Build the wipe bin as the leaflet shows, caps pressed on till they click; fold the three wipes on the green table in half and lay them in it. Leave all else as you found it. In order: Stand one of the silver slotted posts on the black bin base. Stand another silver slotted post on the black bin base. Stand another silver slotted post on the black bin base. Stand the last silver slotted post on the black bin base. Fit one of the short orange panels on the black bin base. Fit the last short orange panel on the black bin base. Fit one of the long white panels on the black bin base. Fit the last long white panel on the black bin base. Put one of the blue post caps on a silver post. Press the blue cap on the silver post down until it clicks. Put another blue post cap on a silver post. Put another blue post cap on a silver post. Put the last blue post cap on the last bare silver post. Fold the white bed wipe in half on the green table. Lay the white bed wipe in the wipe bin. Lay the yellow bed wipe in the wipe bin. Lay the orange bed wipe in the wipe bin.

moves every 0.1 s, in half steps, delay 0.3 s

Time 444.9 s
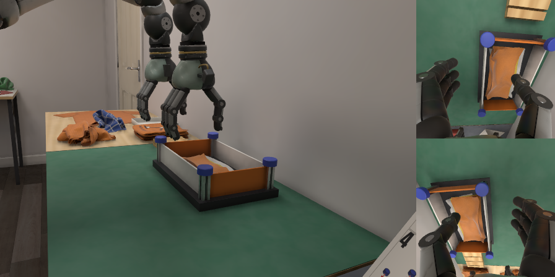C513 R495536425507600503410507457096t500443645i523556647m500557647r477557647e492439354 L469536478507600503590493544098t500558645i523443647m500443647r477443647e403440508

R466490451501500499500 L454492477e475490507
R466492451503500497500 L454492477501500499500e476494508
R466492451501500496500 L454490480503500497500e476496508
R468492455500500497500 L456490480501500496500e476496505
R470492459500500497500 L458492481
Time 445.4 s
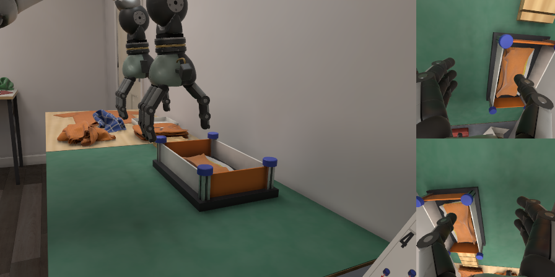C513 R486534412510599505410511457106t500437645i523561647m500561647r477561647e492435342 L457534472510599504589489544104t500562645i523440647m500440647r477439647e395438511

R476494467 L467494486501500499500
R482494473501500499500 L475496488
R488496481 L484496491
R492496488 L490496493500500500500
hold
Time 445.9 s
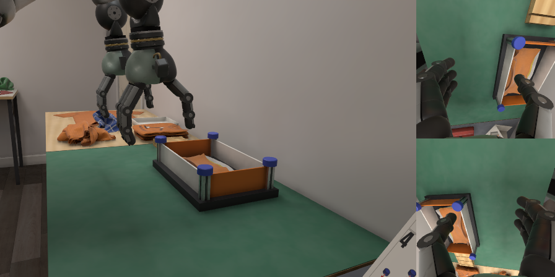C513 R478532401513599506411514457106t500437645i523561647m500561647r477561647e491433333 L446532468513599506589486544104t500562645i523440647m500440647r477439647e388437513

hold
hold
R499500499 L497498497
hold
R499500499
hold
